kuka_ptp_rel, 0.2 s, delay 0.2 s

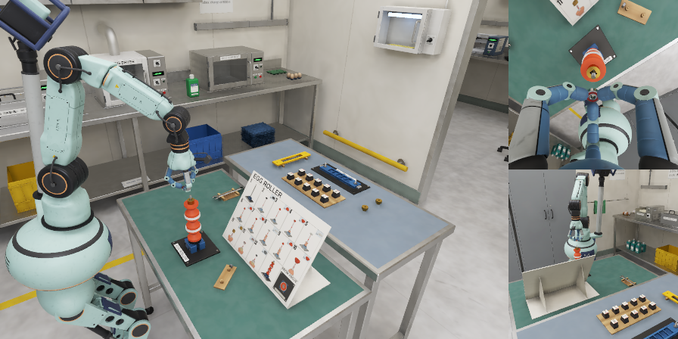R joints 35 2 116 6 55 119, 311 -215 275, 1 -1 -100, -92 -40 0, 16, tips 0 -17 132, 14 7 132, -14 7 132. Torso joints 262. Base. Camera -50 -1179 902, 49 72 -48, 83 -56 1

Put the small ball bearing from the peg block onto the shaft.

PTP_REL {A1 0.00, A2 1.95, A3 -0.66, A4 0.09, A5 -1.29, A6 -0.15}
GRIP(1.3)
